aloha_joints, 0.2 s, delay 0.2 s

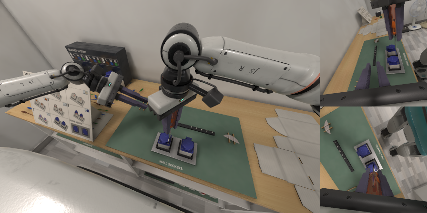R joints 95 4 -80 100 -84 99 -139, 346 52 221, 0 0 -100, -82 57 0, 25. L joints 47 81 -52 117 -54 48 -69, 430 187 216, 26 -79 -55, -96 -18 -19, 20. Torso joints 378. Base. Camera 144 24 546, 64 21 -74, 31 -95 0
[0.828, 1.415, -0.916, 2.049, -0.941, 0.830, -1.198, 0.16, 1.652, 0.072, -1.404, 1.738, -1.462, 1.727, -2.428, 0.19, 0.378, 0.000, 0.000, 0.000]

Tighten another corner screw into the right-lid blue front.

[0.829, 1.413, -0.916, 2.046, -0.941, 0.832, -1.198, 0.16, 1.676, 0.089, -1.444, 1.764, -1.452, 1.679, -1.491, 0.00, 0.377, 0.000, 0.000, 0.000]
